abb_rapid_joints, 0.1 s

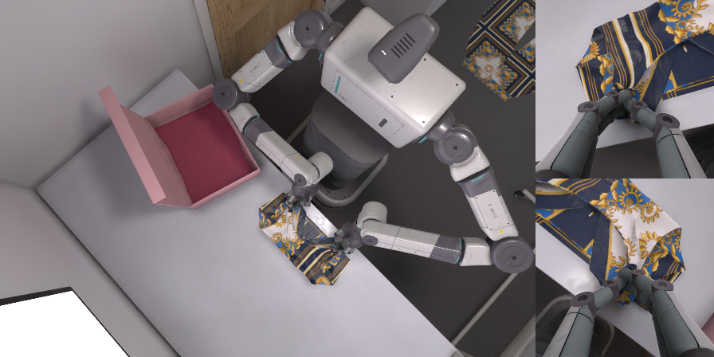R joints 62 23 -81 115 -153 90 -47, 436 36 32, 50 10 -86, 59 -76 26, 0, tips 0 -6 147, 12 0 146, -12 6 149. L joints 64 73 -82 132 -147 67 -45, 449 256 32, 54 3 -84, -37 -89 -27, 0, tips 0 6 146, 12 1 146, -12 -5 148. Torso joints 221. Camera 636 63 1434, -15 -12 -98, -67 74 1
T_ROB_R: MoveAbsJ [62.0,23.4,-80.8,115.4,-153.3,89.7,-46.8], vmax, fine, tool0;
T_ROB_R: g_MoveTo 0.0;
T_ROB_R: Set_thumb [0.0,-6.0,146.5];
T_ROB_R: Set_index [11.5,0.1,146.2];
T_ROB_R: Set_middle [-11.5,6.5,148.6];
T_ROB_L: MoveAbsJ [64.0,72.8,-81.6,132.3,-146.9,66.6,-45.4], vmax, fine, tool0;
T_ROB_L: g_MoveTo 0.0;
T_ROB_L: Set_thumb [0.0,6.4,146.3];
T_ROB_L: Set_index [11.5,1.3,146.2];
T_ROB_L: Set_middle [-11.5,-5.2,148.4];
Set_torso [221.4];

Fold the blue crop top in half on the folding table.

T_ROB_R: MoveAbsJ [62.1,23.4,-80.7,115.4,-153.2,89.8,-46.8], vmax, fine, tool0;
T_ROB_R: Set_thumb [0.0,2.0,142.5];
T_ROB_R: Set_index [11.5,-2.6,144.3];
T_ROB_R: Set_middle [-11.5,-2.1,144.6];
T_ROB_L: MoveAbsJ [64.1,72.8,-81.6,132.3,-146.8,66.5,-45.5], vmax, fine, tool0;
T_ROB_L: g_MoveTo 0.2;
T_ROB_L: Set_thumb [0.0,-8.6,138.3];
T_ROB_L: Set_index [11.5,9.2,141.3];
T_ROB_L: Set_middle [-11.5,9.3,141.4];
